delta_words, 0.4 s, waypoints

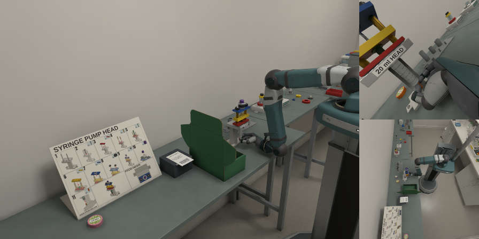R 297 714 1370, -98 8 20, 20 4 98, 1, tips 16 34 106, 19 55 109, 7 45 63. Base. Camera 763, -2 39 92, 100 4 0

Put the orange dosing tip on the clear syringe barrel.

R left 1 away 1 tipaway 0 open 6t501498500i500507499m500499505 B500500500
